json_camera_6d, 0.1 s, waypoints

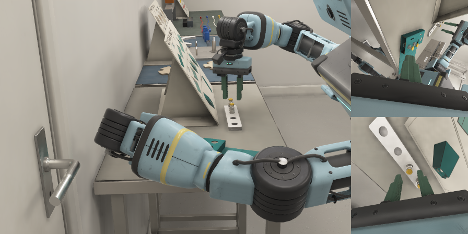R 178 -67 1453, 5 94 33, -92 -9 39, 34. L -6 73 1041, 50 23 84, 24 -96 11, 0. Base. Camera 1341, -4 -94 -34
{"right": {"position": [0.178, -0.067, 1.453], "rotation": [-0.395, 0.323, -0.860, -0.917, -0.091, 0.387], "gripper": 0.034}, "left": {"position": [-0.006, 0.073, 1.041], "rotation": [-0.833, -0.146, 0.534, 0.243, -0.963, 0.115], "gripper": 0.000}, "base": [0.000, 0.000, 0.000]}

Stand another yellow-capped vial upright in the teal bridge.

{"right": {"position": [0.178, -0.064, 1.454], "rotation": [-0.401, 0.327, -0.856, -0.915, -0.101, 0.390], "gripper": 0.030}, "left": {"position": [-0.005, 0.074, 1.041], "rotation": [-0.835, -0.145, 0.531, 0.244, -0.962, 0.120], "gripper": 0.000}, "base": [-0.001, 0.000, 0.000]}
